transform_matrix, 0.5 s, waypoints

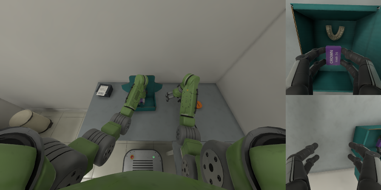R 527 -249 137, 13 14 -98, -3 99 14, 80, tips 18 -48 147, 18 48 146, -18 49 146, -18 -49 146. L 554 12 70, -1 1 -100, 100 2 -1, 35, tips 18 26 146, 18 -26 146, -18 -26 146, -18 26 146. Base. Head 0 55. Camera 106 -2 799, 57 0 -82, 0 -100 0
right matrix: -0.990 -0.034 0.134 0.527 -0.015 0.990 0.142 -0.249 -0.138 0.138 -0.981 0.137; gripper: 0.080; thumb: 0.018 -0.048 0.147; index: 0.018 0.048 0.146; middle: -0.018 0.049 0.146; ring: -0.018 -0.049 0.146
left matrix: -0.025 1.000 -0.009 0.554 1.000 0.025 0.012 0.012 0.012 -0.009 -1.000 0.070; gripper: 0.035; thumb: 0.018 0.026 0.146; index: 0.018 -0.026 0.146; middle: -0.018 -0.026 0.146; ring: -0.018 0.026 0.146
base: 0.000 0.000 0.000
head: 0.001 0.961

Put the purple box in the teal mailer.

right matrix: -0.990 -0.034 0.134 0.527 -0.015 0.990 0.140 -0.248 -0.137 0.137 -0.981 0.137
left matrix: -0.023 1.000 0.000 0.555 1.000 0.023 0.004 0.014 0.004 0.000 -1.000 0.019; gripper: 0.021; thumb: 0.018 0.018 0.144; index: 0.018 -0.015 0.143; middle: -0.018 -0.016 0.143; ring: -0.018 0.015 0.143
